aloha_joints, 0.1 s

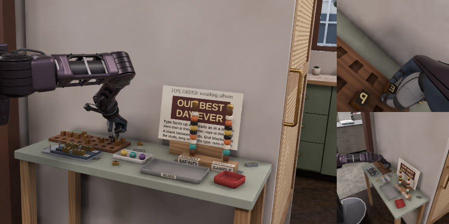R joints 94 18 -124 80 -123 41 -101, 610 -30 25, 0 0 -100, 99 15 0, 11, tips 13 23 105, 12 56 105, 5 36 62, -9 34 55, -18 32 50. Torso joints 641. Base. Camera -541 -975 462, 83 51 -21, 53 -85 5
[1.635, 0.307, -2.163, 1.390, -2.150, 0.721, -1.768, 0.13, 0.013, 0.023, 0.105, 0.012, 0.056, 0.105, 0.005, 0.036, 0.062, -0.009, 0.034, 0.055, -0.018, 0.032, 0.050, 0.641, 0.000, 0.000, 0.000]

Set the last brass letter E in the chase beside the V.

[1.635, 0.307, -2.163, 1.391, -2.150, 0.721, -1.768, 0.06, 0.013, 0.027, 0.104, 0.013, 0.051, 0.105, 0.005, 0.037, 0.062, -0.009, 0.034, 0.055, -0.017, 0.033, 0.049, 0.641, 0.000, 0.000, 0.000]
